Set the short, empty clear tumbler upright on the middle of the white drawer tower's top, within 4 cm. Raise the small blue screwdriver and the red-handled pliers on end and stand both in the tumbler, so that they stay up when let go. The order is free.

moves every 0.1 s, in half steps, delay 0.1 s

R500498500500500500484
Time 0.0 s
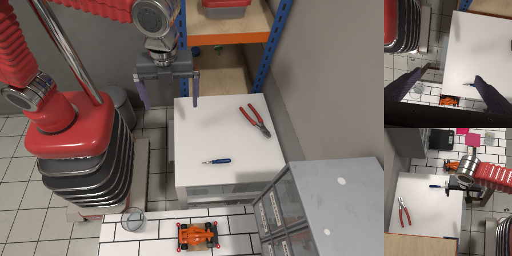C557 R482624349500600500600500506128

R495500492
R487504480
R477518459
R465534437
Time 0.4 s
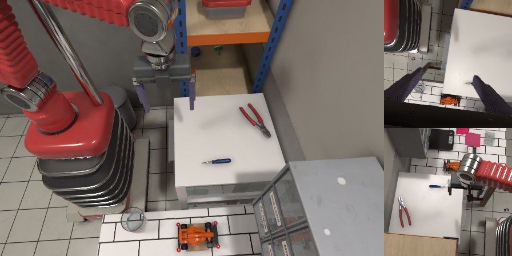C557 R479626344500600500600500506112

R456548424
R454554420
R453558417
R454560420
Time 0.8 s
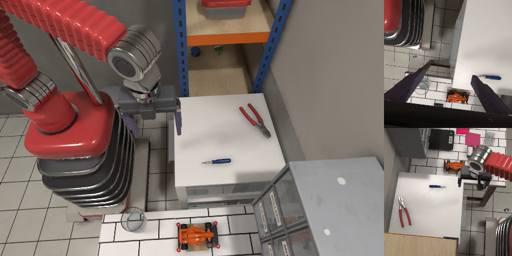C557 R469638327500600501600500506112

R456562421
R456564421
R455566423
R455566426
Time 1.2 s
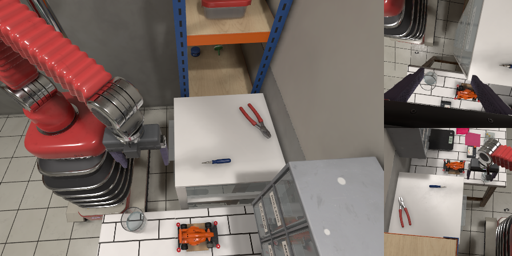C557 R459653310500600501600500506112

R457568427
R459572428
R462576430
R461578434
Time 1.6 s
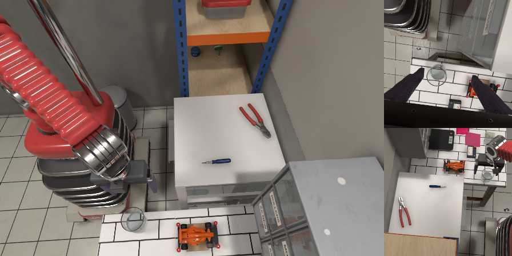C557 R450669294500600501600500506112

R466582442
R472584451
R481572466
R491550485
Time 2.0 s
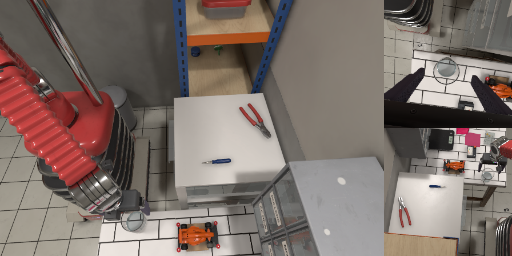C557 R444687284500600501600500506112

R498526496
R500508500
hold
hold
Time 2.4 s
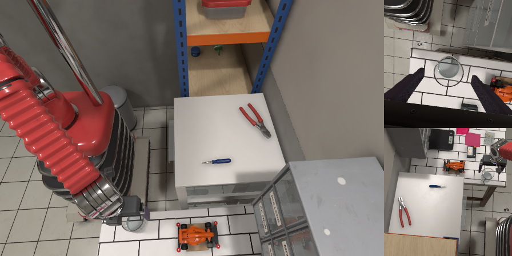C557 R444691283500600500600500506112

hold
R500498500
R500496500
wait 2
R501500503
R501512503
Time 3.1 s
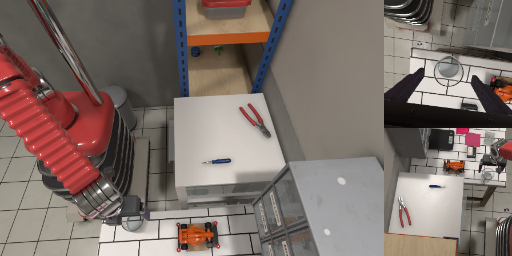C557 R444690283500600500600500506112

R502526501
R503542499
R502550501
R500544500
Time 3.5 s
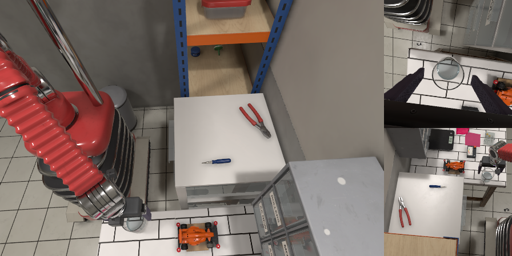C557 R444698283500600500600500506112

R500536500
R500526500498500499500
R499516502
R500506500
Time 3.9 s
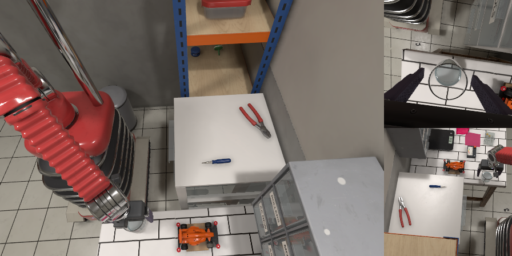C557 R444705283500600500600500506112

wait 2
R499496502500500500460
R499498502500500500460
R500498500500500500460
hold
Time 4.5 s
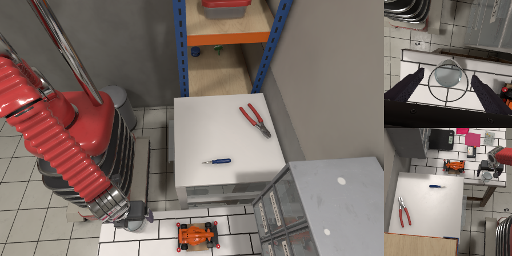C557 R444706283500600500600500506112

hold
R500498500500500500464
hold
hold
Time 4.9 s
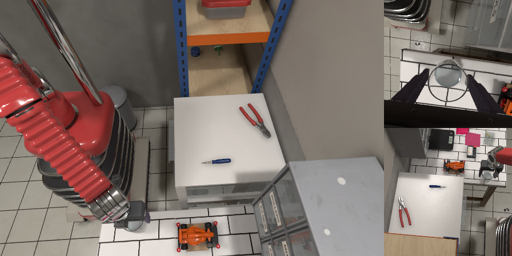C557 R444706283500600500600500506080

hold
hold
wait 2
R499482502
R499462502
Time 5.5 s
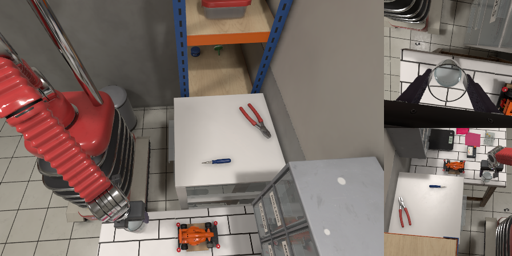C557 R444706283500600500600500506078

R502432501500494500500
R504408505500484500500
R507398519500474500500
R510404535500466500500
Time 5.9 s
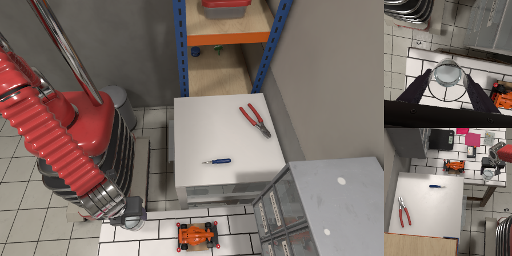C557 R445691284500600500599500514078

R518412552500462500500
R530416565500462500500
R539424573500464500500
R544432579500466500500
